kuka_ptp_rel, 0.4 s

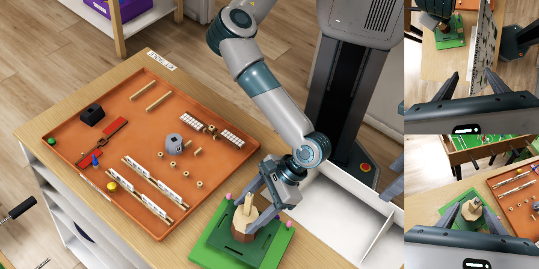R joints 97 9 -115 74 -106 84 -60, 770 -125 964, 33 -42 -85, -78 -62 0, 73. L joints 96 36 -80 87 -77 94 137, 661 169 1130, -3 -22 -98, -99 12 0, 80. Torso joints 744. Base. Camera 1408 9 2042, -60 -24 -77, -38 93 1

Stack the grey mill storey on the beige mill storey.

R: PTP_REL {A1 2.05, A2 -0.26, A3 1.03, A4 1.86, A5 1.46, A6 2.08, A7 0.74}
